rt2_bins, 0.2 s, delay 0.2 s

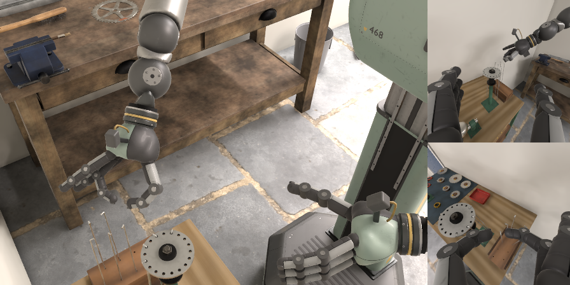R 741 -60 1124, 58 47 -67, 63 -78 0, 19, tips 0 -19 129, 23 103 129, 0 17 130, -23 101 131. L 554 175 1193, 68 -70 -20, -71 -70 3, 126, tips 0 76 145, 23 -74 147, 0 -74 147, -23 -74 147. Base. Camera 867 410 1761, -40 -57 -72, -83 56 1

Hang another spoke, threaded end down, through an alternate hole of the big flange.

0 131 108 109 128 128 130 216 128 128 128 128 128 128 128 128 128 128 128 128 128 128 128 128 128 128 0 128 128 128 128 128 128 128 128 128 128 128 128 128 128 128
